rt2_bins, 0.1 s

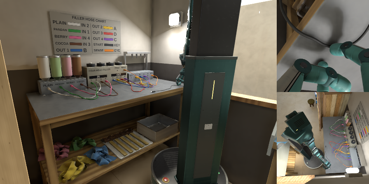R 388 -79 12, 26 22 -94, 72 60 34, 32, tips 0 29 107, 18 11 151, -20 11 153. Base. Camera -894 522 298, 95 -17 -25, -17 -99 1

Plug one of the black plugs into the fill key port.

0 128 128 128 128 128 128 194 128 128 128 128 128 128 128 128 128 128 128 128
